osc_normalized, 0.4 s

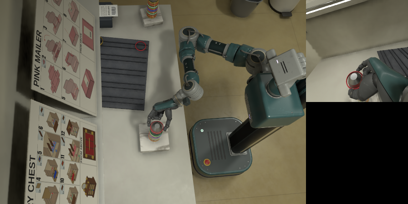R 527 61 189, 27 71 -65, 94 -35 0, 36, tips 15 12 125, 15 82 126, 6 44 67, -10 42 60, -21 40 54. Base. Camera 687 458 1514, -11 -36 -93, -99 10 8

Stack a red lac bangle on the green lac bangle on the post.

[-0.004, -0.007, -0.195, 0.001, -0.005, 0.000, 0.56, 0.000, 0.000, 0.000, 0.000, 0.000, 0.000, 0.000, 0.000, 0.000, 0.000, 0.000, 0.000, 0.000, 0.000, 0.000, 0.000, 0.000, 0.000]
